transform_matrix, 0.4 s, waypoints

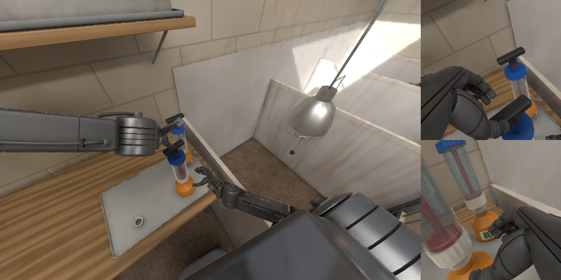R 451 -104 964, 45 75 -49, 86 -50 3, 60, tips 13 3 104, 18 76 105, 3 76 105, -10 76 102, -23 77 91. L 465 -34 1229, 12 -33 -94, -98 -21 -5, 36, tips 15 -15 104, 17 -65 106, 4 -62 105, -11 -62 102, -22 -60 92. Base. Camera 126 -34 1569, 62 -28 -73, -41 -91 0
right matrix: 0.221 0.865 0.451 0.451 0.437 -0.501 0.747 -0.104 0.872 0.032 -0.489 0.964; gripper: 0.060; thumb: 0.013 0.003 0.104; index: 0.018 0.076 0.105; middle: 0.003 0.076 0.105; ring: -0.010 0.076 0.102; little: -0.023 0.077 0.091
left matrix: 0.184 -0.976 0.118 0.465 -0.921 -0.213 -0.326 -0.034 0.344 -0.049 -0.938 1.229; gripper: 0.036; thumb: 0.015 -0.015 0.104; index: 0.017 -0.065 0.106; middle: 0.004 -0.062 0.105; ring: -0.011 -0.062 0.102; little: -0.022 -0.060 0.092
base: 0.000 0.000 0.000

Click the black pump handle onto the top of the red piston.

right matrix: 0.334 0.867 0.370 0.419 0.589 -0.498 0.636 -0.175 0.736 0.006 -0.677 1.018; index: 0.017 0.076 0.105
left matrix: 0.203 -0.976 0.075 0.420 -0.917 -0.216 -0.335 0.020 0.344 -0.001 -0.939 1.245; gripper: 0.060; thumb: 0.013 -0.002 0.104; index: 0.017 -0.076 0.106; middle: 0.004 -0.076 0.105; ring: -0.011 -0.076 0.102; little: -0.023 -0.076 0.091
